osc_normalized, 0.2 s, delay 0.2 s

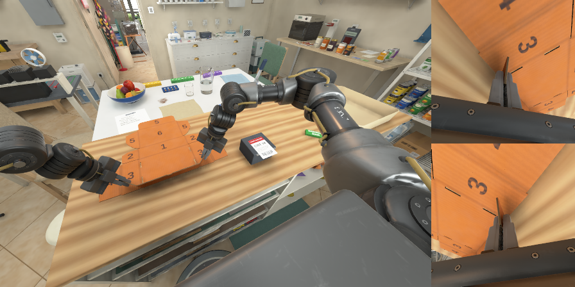R 510 -151 50, 5 37 -93, -72 -63 -29, 3. L 510 168 50, 6 -37 -93, 72 -62 30, 3. Base. Head -24 46. Camera 123 -31 546, 63 -28 -72, -41 -91 0

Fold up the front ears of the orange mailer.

[-0.035, -0.020, -0.016, 0.035, 0.194, -0.327, 0.97, -0.032, 0.024, -0.017, -0.042, 0.201, 0.327, 1.00, 0.000, 0.000, 0.000, 0.000, 0.000]
